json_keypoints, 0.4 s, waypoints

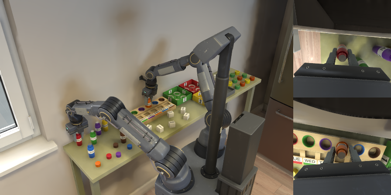R 572 -221 71, 16 2 -99, 12 -99 0, 42. L 645 287 50, 16 -3 -99, -14 -99 0, 32. Camera -459 908 1053, 58 -62 -53, -74 -67 -2
{"right": {"points": [553.4, -223.4, 189.2, 568.9, -190.6, 70.7, 576.1, -251.8, 70.8]}, "left": {"points": [625.7, 289.9, 168.9, 641.1, 261.2, 50.6, 648.1, 312.4, 50.3]}}

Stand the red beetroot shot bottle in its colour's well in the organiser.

{"right": {"points": [538.2, -223.7, 246.0, 553.9, -190.9, 127.5, 561.1, -252.1, 127.5]}, "left": {"points": [623.7, 277.9, 226.5, 639.3, 250.3, 108.1, 646.0, 299.0, 107.9]}}
